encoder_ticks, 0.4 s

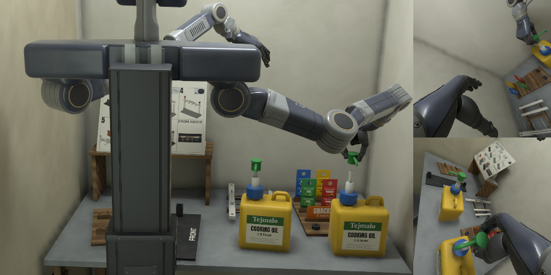R joints 89 74 -58 43 93 -101 -91, 334 -636 334, 0 0 -100, 71 70 0, 26, tips 16 25 125, 24 66 125, 6 66 125, -11 43 57, -22 41 52. L joints -42 100 -13 16 26 -67 -40, 560 -318 582, 36 -10 -93, -14 98 -16, 96, tips 15 12 123, 21 -106 124, 4 -106 125, -13 -107 122, -28 -104 102. Torso joints 698. Base. Camera -1290 -114 859, 96 -3 -28, -2 -100 2
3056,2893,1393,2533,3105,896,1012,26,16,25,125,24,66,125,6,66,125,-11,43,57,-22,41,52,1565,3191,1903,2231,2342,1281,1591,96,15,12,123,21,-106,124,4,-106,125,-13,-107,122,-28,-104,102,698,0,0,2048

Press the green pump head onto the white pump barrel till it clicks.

3046,2885,1386,2524,3092,904,1005,12,16,32,123,23,64,124,6,62,124,-11,43,57,-21,41,53,1565,3192,1903,2229,2342,1282,1591,96,15,12,123,21,-106,124,4,-106,125,-13,-107,122,-28,-104,102,698,0,0,2048
